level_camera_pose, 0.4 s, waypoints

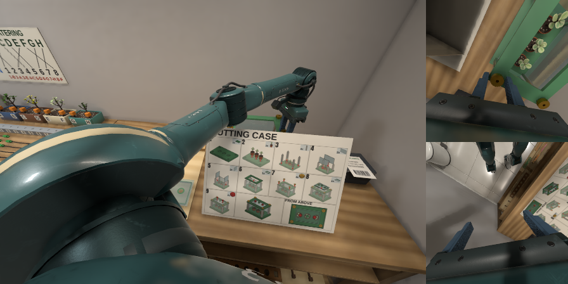R 315 159 -4, 0 100 0, -61 0 80, 110. L 291 373 539, 0 100 1, -17 -1 99, 35. Base. Head 53 38. Camera 542, 0 62 78, 100 0 0
R579540249500600500439500580110 L573593385500600501483499599035 B500500500 E500500

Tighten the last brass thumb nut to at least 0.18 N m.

L572593385500600501484499599000
